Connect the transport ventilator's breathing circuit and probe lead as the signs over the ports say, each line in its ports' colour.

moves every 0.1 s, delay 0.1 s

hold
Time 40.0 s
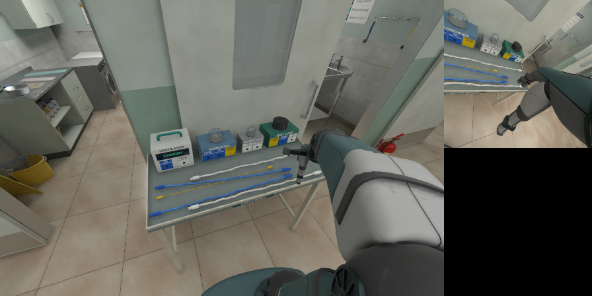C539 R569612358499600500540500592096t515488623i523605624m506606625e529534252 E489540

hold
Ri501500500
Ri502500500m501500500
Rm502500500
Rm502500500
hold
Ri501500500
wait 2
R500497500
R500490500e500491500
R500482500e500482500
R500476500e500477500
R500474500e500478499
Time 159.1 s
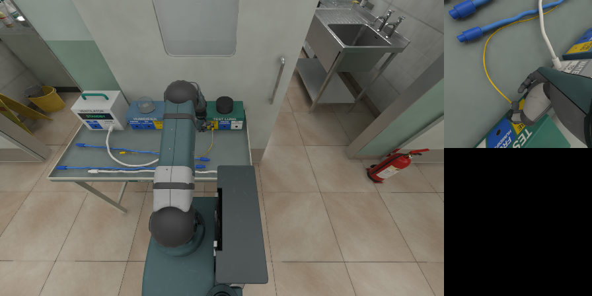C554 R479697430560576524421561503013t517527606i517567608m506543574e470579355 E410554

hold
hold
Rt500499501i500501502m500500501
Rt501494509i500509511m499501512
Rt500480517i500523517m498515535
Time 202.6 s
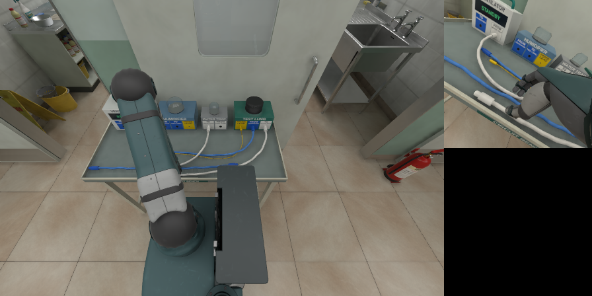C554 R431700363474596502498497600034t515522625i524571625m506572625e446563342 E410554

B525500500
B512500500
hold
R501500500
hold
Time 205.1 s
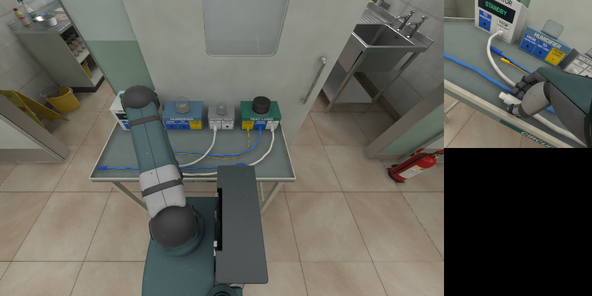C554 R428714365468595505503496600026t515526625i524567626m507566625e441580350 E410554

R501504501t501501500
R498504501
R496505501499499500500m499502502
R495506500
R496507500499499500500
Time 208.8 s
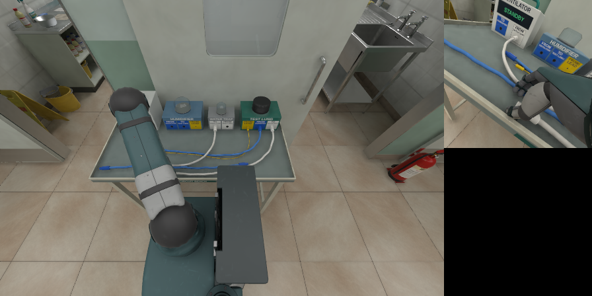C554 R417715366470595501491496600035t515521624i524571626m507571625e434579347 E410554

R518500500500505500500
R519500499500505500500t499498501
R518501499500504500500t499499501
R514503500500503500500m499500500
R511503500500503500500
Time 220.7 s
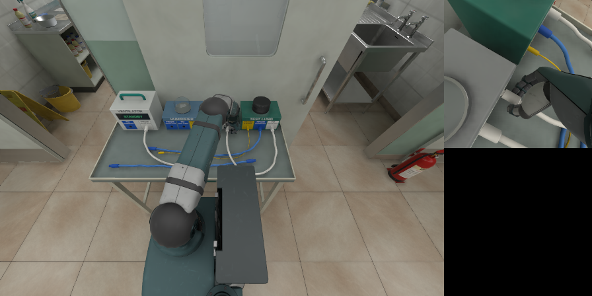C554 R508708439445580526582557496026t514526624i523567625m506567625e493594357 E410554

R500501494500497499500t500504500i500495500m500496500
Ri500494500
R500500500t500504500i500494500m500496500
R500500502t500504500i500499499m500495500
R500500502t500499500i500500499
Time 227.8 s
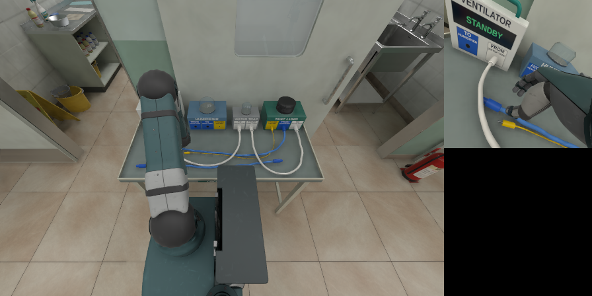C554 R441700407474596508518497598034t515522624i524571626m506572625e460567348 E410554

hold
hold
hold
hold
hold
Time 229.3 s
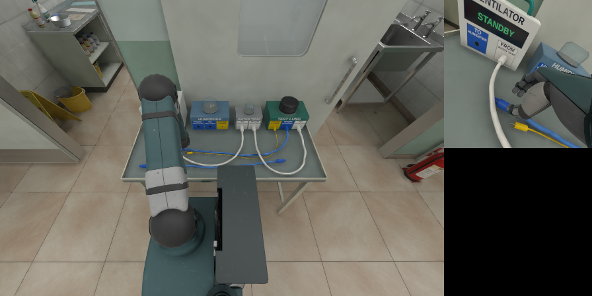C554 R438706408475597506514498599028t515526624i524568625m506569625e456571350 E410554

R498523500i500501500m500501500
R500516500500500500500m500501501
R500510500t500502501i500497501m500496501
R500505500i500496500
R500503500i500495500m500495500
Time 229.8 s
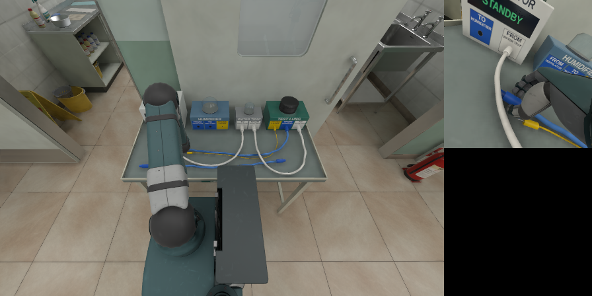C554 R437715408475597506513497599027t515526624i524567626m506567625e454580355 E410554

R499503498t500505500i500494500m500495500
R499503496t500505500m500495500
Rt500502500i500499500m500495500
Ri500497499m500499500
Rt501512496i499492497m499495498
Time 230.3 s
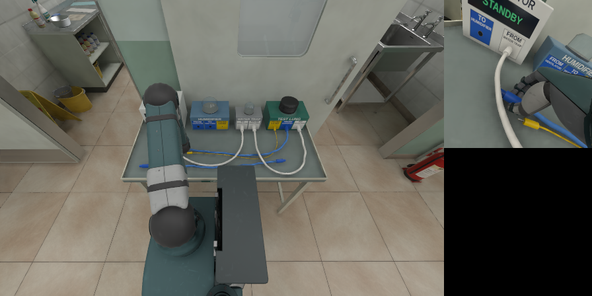C554 R437715408475597507513497599019t515529625i524563626m507563625e454581355 E410554

Rt502524492i498487496m499490496
R499501498t503531487i497484494m499486494
R499497498i497484494
R499491499i497483494
R499480500t503526490i498484495m499488495
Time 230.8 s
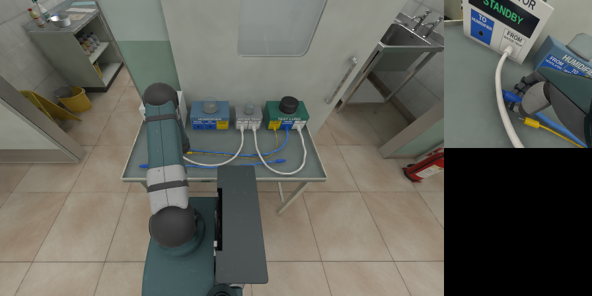C554 R437715407475597506513497599015t515532624i524562625m507562625e454580355 E410554

R500471500t503520493i499487496m499490496
R500461500
R500454500t503522492
R504451502498504502500t503525491i497486495m499488495
R509454503496508504500t504528489i496484494m499486494
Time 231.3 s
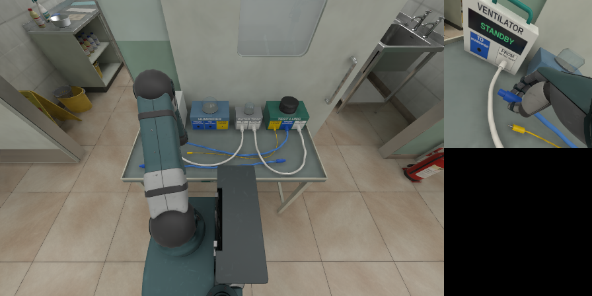C554 R437699407475597506513497599016t515531624i525562626m507562625e455567347 E410554

R515466504494512506500t504529488
R518479506494514507500
R519490506493516508500i497483494
R519496506493516508500
R521499506493516507500
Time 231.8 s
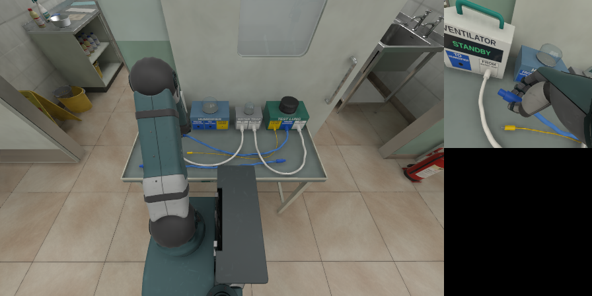C554 R445683410464593503536511593015t515531624i523562626m507562625e461555339 E410554

R521501506494516507500t503523492i499486495m499489495
R521503506494516507500t503520493i499488496m499490496
R520504505494516507500
R521504505494516506500t503521493
R521503505495517506500
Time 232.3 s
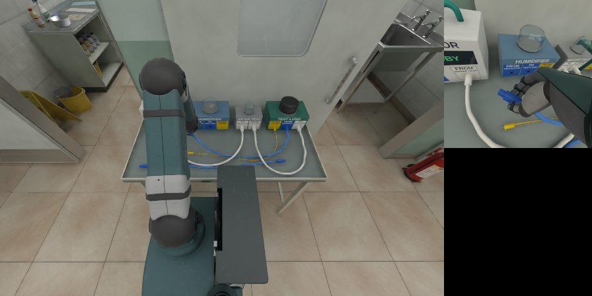C554 R454684413453588505558526577016t515531624i524561626m507562625e466556340 E410554

R521504505495517506500
R520504505494517506500
R520504504494517506500
R520503505495517506500
R521504504495517505500
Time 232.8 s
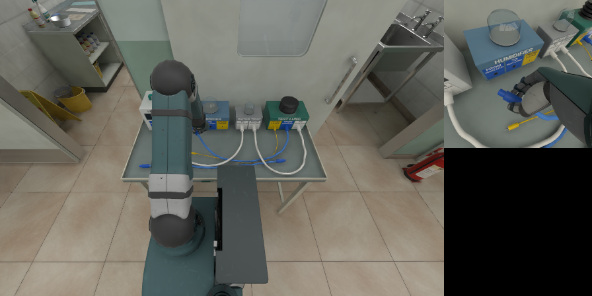C554 R462686415446584511573540556016t515531624i524561626m507562625e470558342 E410554

R520505505495517505500
R520507505494518505500
R520508507495518505500
R520511508495517505500
R520515509495517505500t504523492i498487495m499490495
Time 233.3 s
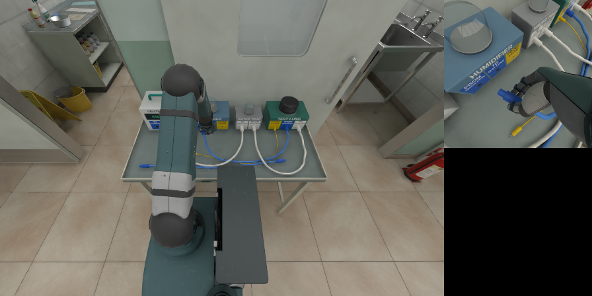C554 R473689419442579522581553524016t515531624i524561626m507562625e475562345 E410554

R518523512495516504500t504521493i498488496
R516530514496514503500t504524491i498487495m499489495
R511531514497509502500t504527489i497485494m499488494
R505528512t504530488i497484494m499487494
R502521509500501500500
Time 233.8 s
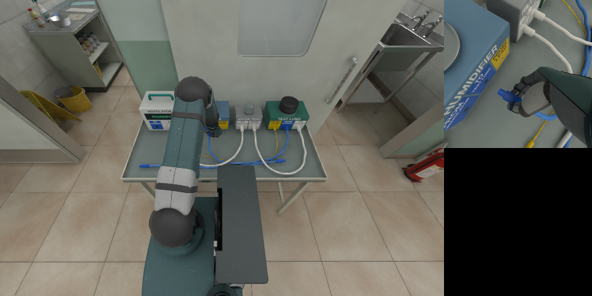C554 R480701425443577529581559502016t516531624i524561626m507561625e479574352 E410554

R501514505
R501507503t503527489i497485494m498488494
Rt503521493i498488496m499491496
Rm499491496
R500499499
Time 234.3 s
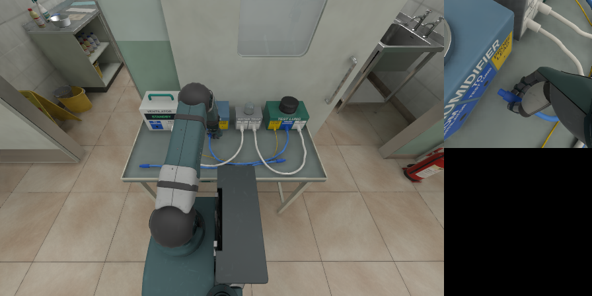C554 R481708428443577530581559501016t516531624i524561626m506562625e479581355 E410554

hold
hold
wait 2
R500501505500501500500
R500501511
R499502515500502501500
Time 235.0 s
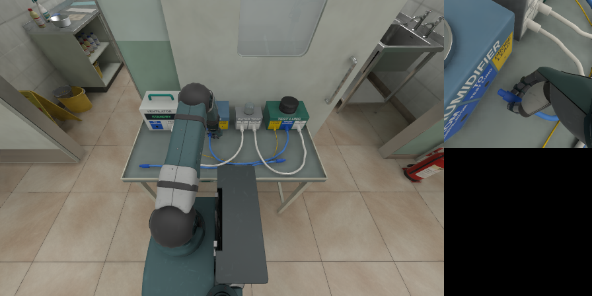C554 R481708429443577530581559501016t516530624i525561626m506561625e479581356 E410554

R499502516500502501500
R500501514
R501501510
R500500507
R500500504
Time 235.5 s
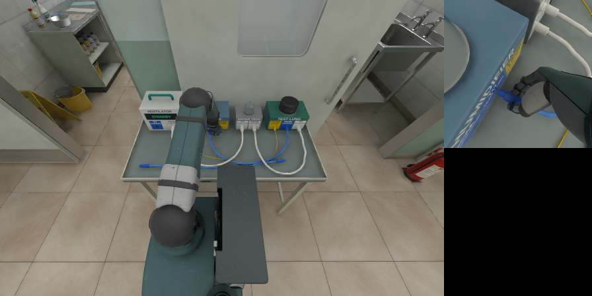C554 R481709436443576531580560499016t516530624i525561626m506562625e479586357 E410554

R500499504
R500500503
R500500504
R500499504
R500499503t503523492i497487495
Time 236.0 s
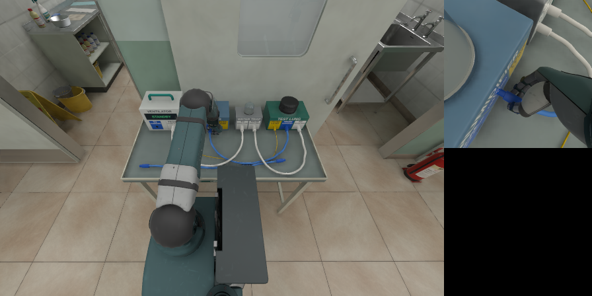C554 R480709438443576531580560499016t515531624i525561626m506562625e479588358 E410554

Rt504526490i497486494m499489495
Rt504529488i497484494m499488494
Rt505530488m499487494
R500499502t506534484i497481492m499484492
R499498505t507541478i496477490m499481490
R498497507t507542477i496476489m500480489
R497498509t508542477
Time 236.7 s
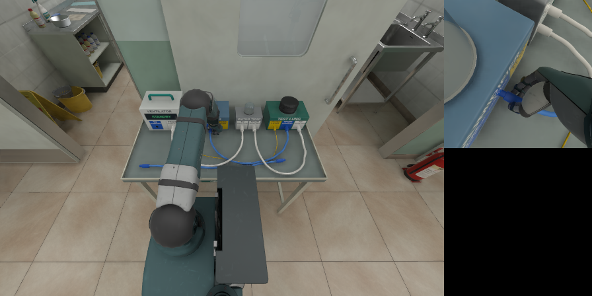C554 R480709439443576531580560499015t514532624i523561625m504562625e479589358 E410554

R497498510i499475489
R497498512501499500500
R496498512
R496497514501499500500
R495496516
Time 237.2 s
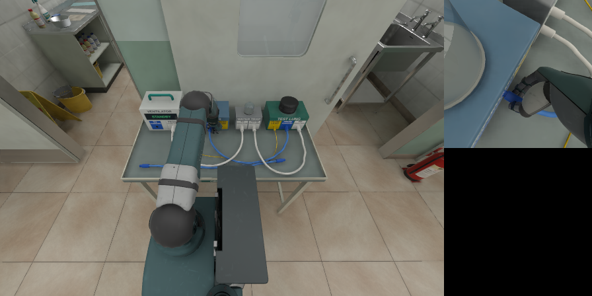C554 R480708441443576530580560499014t514533623i522563626m505562625e478590360 E410554

hold
R495497512
hold
hold
R497498504t507538480i498475490m501479490
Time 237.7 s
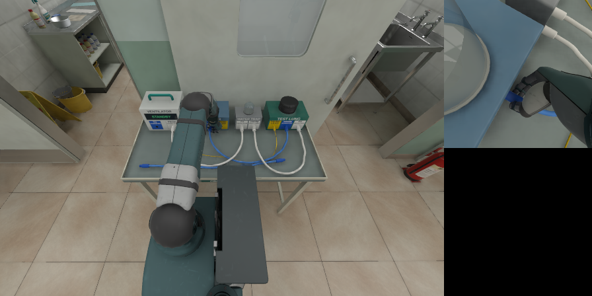C554 R479708443443577529580560498014t513534623i522563626m504563625e478592360 E410554

R500499498t507535482i498477491m501481491
R500500497502500500500t506533484i498478491m499482491
R499499498t503532485i498479492m496483492
R499499498t503530486i498480492m497484492
Rt503530487i497481493m498484493
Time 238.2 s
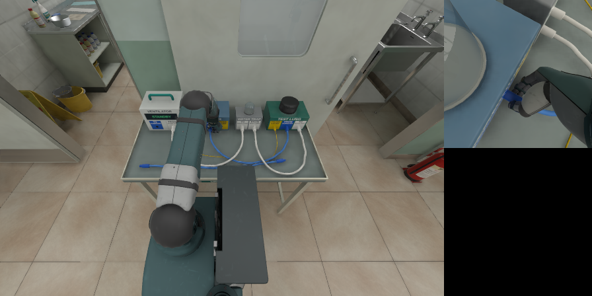C554 R480708441443576531580560499015t516533623i524563626m507563625e478590358 E410554

Rt502529487m499485493
R499499498500500500500
R500499499
hold
Rt502528488
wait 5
Rt501528488i496482494m499486494
Rt500514496i498491498m499493498
R499499499t500499500i501500500m499500500
R500499498t500498500i501502500m500502500
R500498498t500496499i500504499m500504499
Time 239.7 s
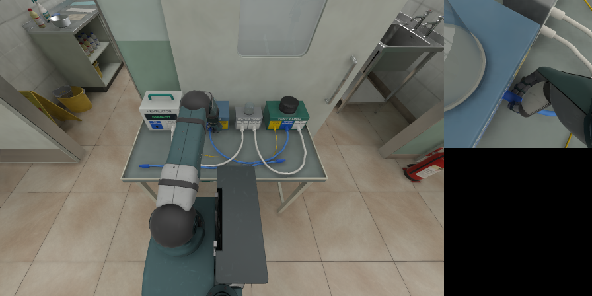C554 R480708441443576531580560499017t516532624i524564626m507564626e478590358 E410554

R502497498t500491500i499508499m500508499
R504494497500501500500i499508499m500509499
R507490495t500494501i499505500m500505500
R509484491500502500500i500501500m500500501
R509480484500502500500i500498500
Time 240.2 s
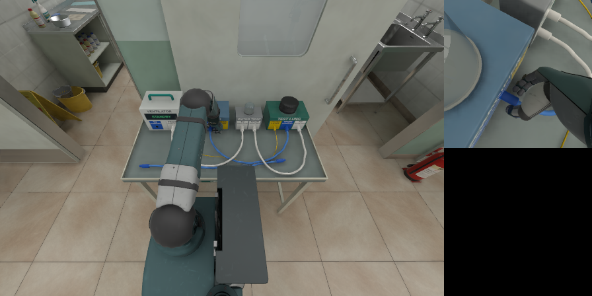C554 R482706439444576532580560499035t516523624i524573625m507573625e479587358 E410554

R508478479500502500500
R505480477i500499500
R502484479
R500489483499501500500
R499493488
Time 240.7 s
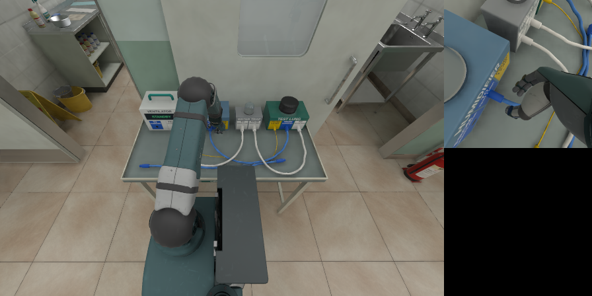C554 R485696430445576534580560497035t516522624i524571625m507572626e481574352 E410554

R499496494
hold
hold
hold
Ri500502500m499499499
Rt499492502i498510502m499491495
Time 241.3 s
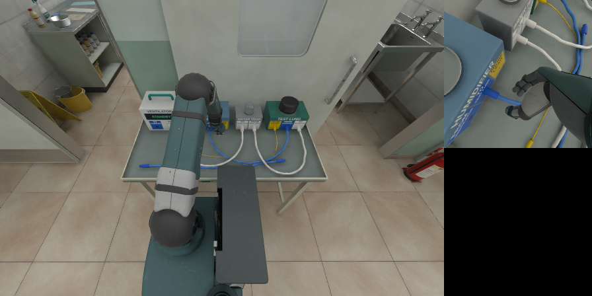C554 R485694426445576533580560496035t516522624i524571625m507572626e481570350 E410554

Rt499480502i496522502m498480479
Rt500471499i494527499m499474461
Rt500474497i494523496m500484460
Ri495513496
Rm501498490
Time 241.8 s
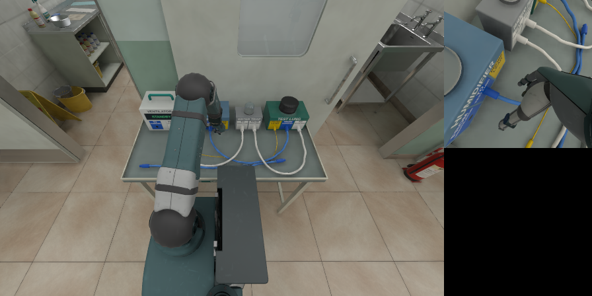C554 R485694426445576533580560496067t515492624i517602625m505545583e481570350 E410554

Rm501499494
hold
hold
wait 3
R500500500500499500500t500502501i500498501
R499500499501497499500t501516501i500483499
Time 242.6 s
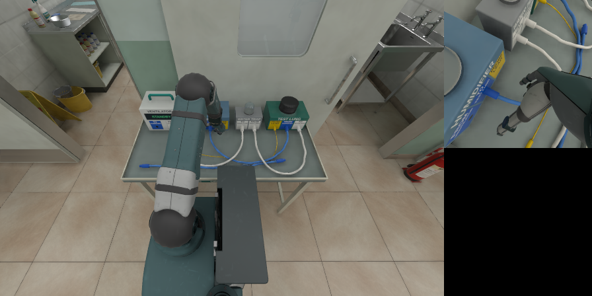C554 R485694426445576533580560496072t515488623i515605624m506544575e481570350 E410554

R498501497502493498500i500482498
R495501495503489497500t501512501i500486495
R493502494504485495500i501487484
R491503492505481494500t500501499i501489486
R490503491505478492500t499500497i501490489
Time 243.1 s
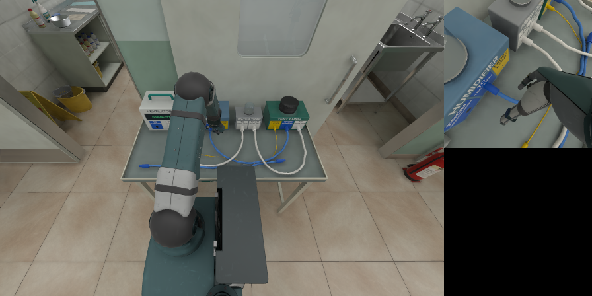C554 R483695425444578528582556510044t516504627i516583618m506544575e480569349 E410554

R489503490506477491500t500504494i501491497
R489503489506476491500t500509487i501494499
R488504489506476490500t500511483i500495500
R487504489506476489500t500510487i500497500
R487504489506476489500t501509493
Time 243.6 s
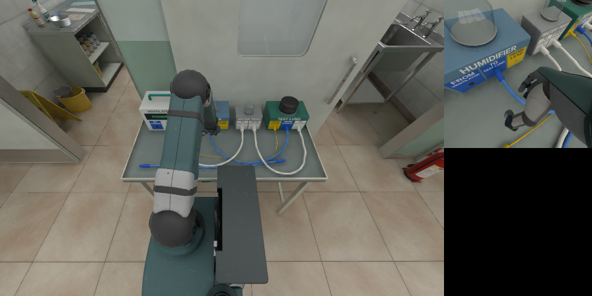C554 R478696419447584515579542545031t516511617i517570608m506544575e478567348 E410554

R486504489506476489500t501510498
R485504488506477488500t500501499i500498499
R484505487506477488500t500504498i501493497m500500497
R483506485505477488500t501502499i500499500m500499500
R482507484505477488500t501504500i500502501
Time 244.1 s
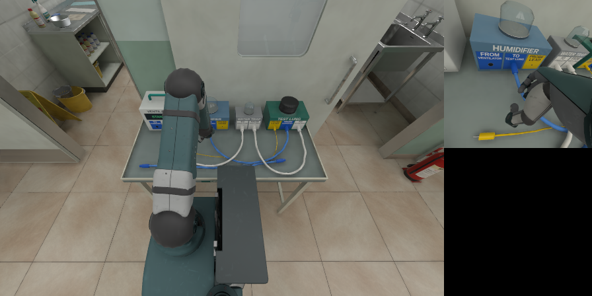C554 R472699412463593504556519581017t516522606i518565607m506544574e474566348 E410554

R480508482506479488500t500501500i499501501m500500501
R480510481506480490500t500502501i500502501
R480511481504484492500
R481511482502489495500
R485509485501494498500
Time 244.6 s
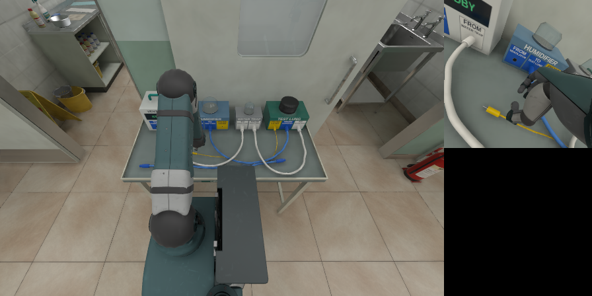C554 R463704403482598503525502597014t517526607i517567608m506543574e469568349 E410554

R490506490500497500500
R494503495
hold
R499500500500500500500
hold
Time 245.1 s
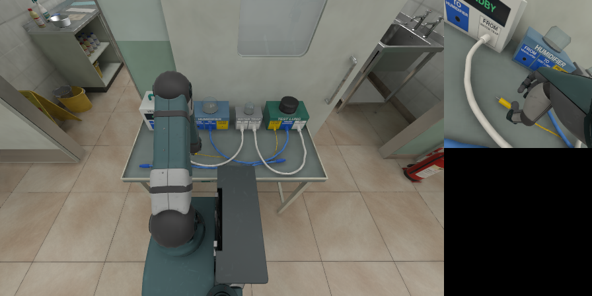C554 R458707399483599502519501598013t517527607i518567608m506544574e466569350 E410554

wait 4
R500507500500501501500
R500514500
R501520500500501501500
R501522500
R500522500500501501500
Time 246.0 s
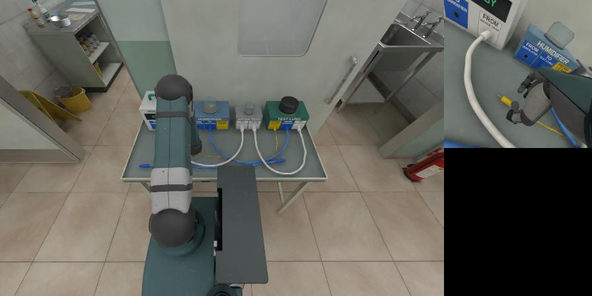C554 R458712399482598503520501598013t517527607i518567608m506544574e466573353 E410554

R500519500
R500513500
R500508499t500505500i500495500
R500504500
R500503500i500495500
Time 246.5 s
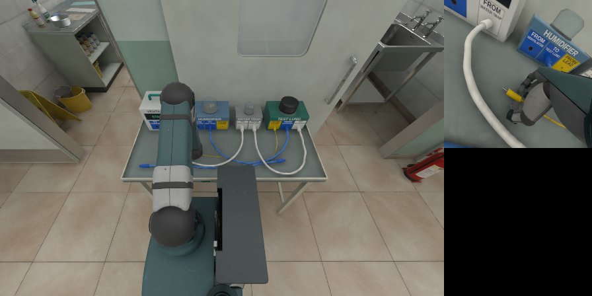C554 R458720399482598503521501598013t517527607i518567608m506544574e466581356 E410554

Ri501495500
Ri501495500
R499501500t501502500i501495500
Rt500503500i500495500
Rt501500500i500499500
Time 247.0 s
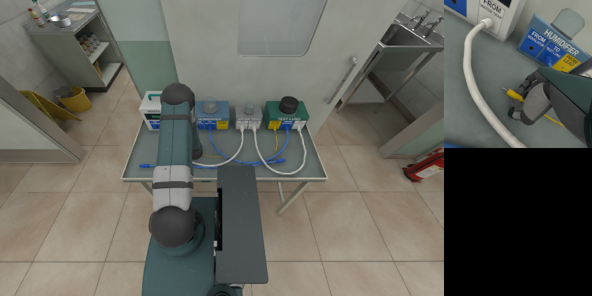C554 R458720399482598503521501598004t517532607i519558608m506544574e466582357 E410554

Rt500502498i500497498m500500499
Rt501507496i501493495m500500497
Rt501510495i502491494
Ri502491495m500500497
Rt501509496i502490496m500500497
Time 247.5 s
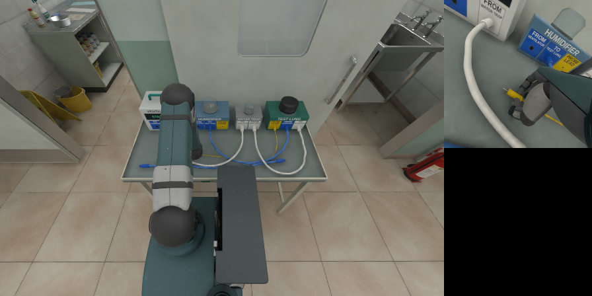C554 R458721399481598503521501598001t518534605i519557607m507544572e466582356 E410554

Rt501509496m500500497
Rm500500497
Ri501490495m500500497
hold
Rm500500497
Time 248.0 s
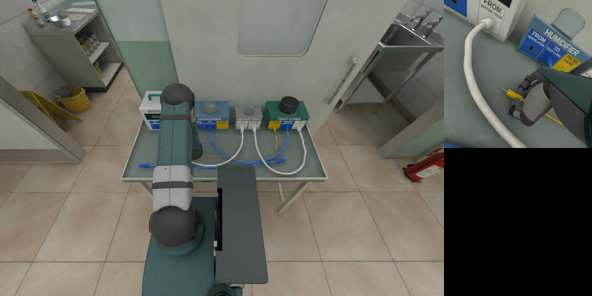C554 R458721399481598503521501598000t518534606i519556608m507544567e466582357 E410554

R500500500
R500496500
R500490500m500501498
R501481500
R502473501500501500500
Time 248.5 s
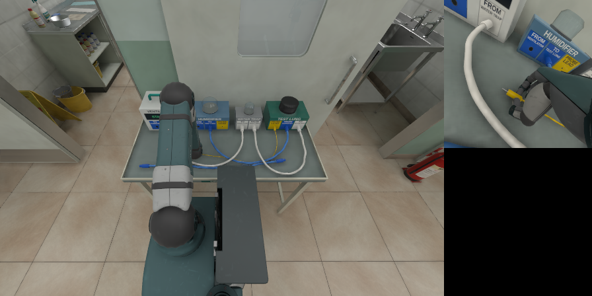C554 R458719399482598503521501598001t518534606i519556608m507544564e466580356 E410554

R506468503498505502500
R511467506496509505500
R515473508495513507500
R517482509494515507500
R519489510494516508500
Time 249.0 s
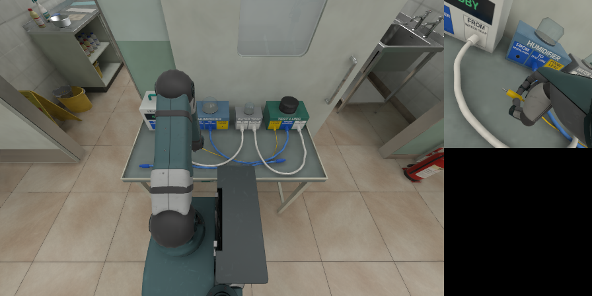C554 R462704401476597501532507595001t518534606i519556608m507545563e469567349 E410554

R519493510494516507500
R520496510494516507500
R519498509494516507500
R519500510495516507500
R519501509495516507500
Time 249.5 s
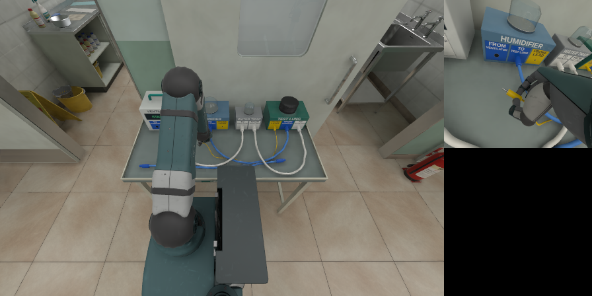C554 R471700406463593500555522580001t518534606i519556608m507545563e474565347 E410554

R520501509494517506500
R520500509494517506500
R520500509495517506500
R520500509495516506500
R520501509495516505500
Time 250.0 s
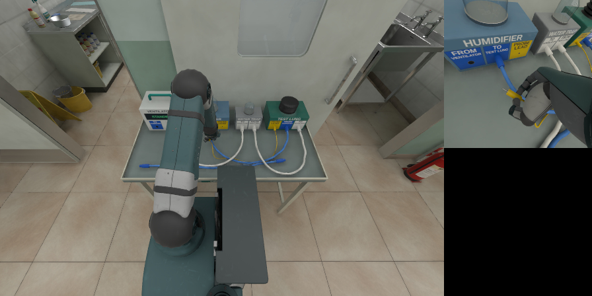C554 R480700411452588503573537558001t518534606i519556608m507545563e479567348 E410554

R519501509495517505500
R519501510495517505500
R519501510495517505500
R519503511494517505500
R519505513495517505500
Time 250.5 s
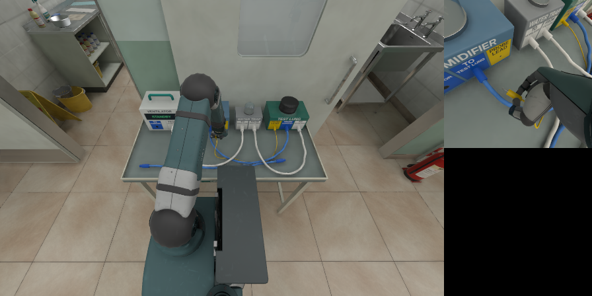C554 R488701416446584510581548534001t518534606i519556608m507545563e484571350 E410554

R518509514495516504500
R517511516495514503500
R513515517496511503500
R509518518498507502500
R504516514
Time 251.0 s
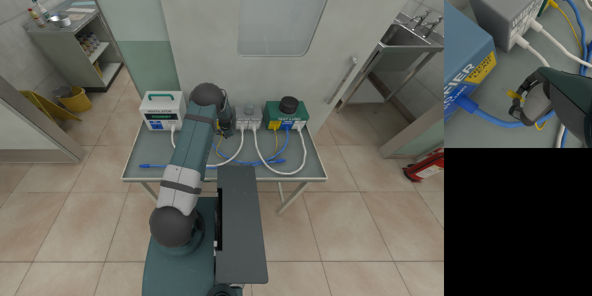C554 R497705423444581518582556505001t518534606i519556608m507545563e488581354 E410554

R502511509500501500500
R500505504
R500502501
hold
hold
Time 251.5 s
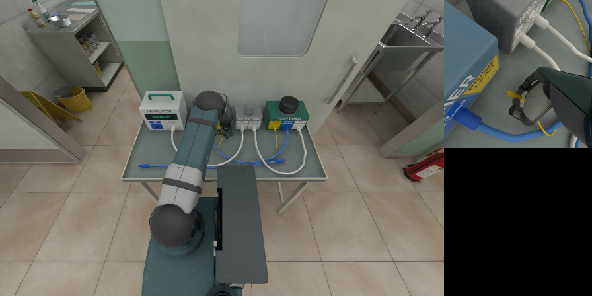C554 R499711429443580519582557501001t518534606i519556608m507545563e489588356 E410554

hold
Rt501509496i502490493
hold
hold
R500500504500501500500
R500501508499503501500
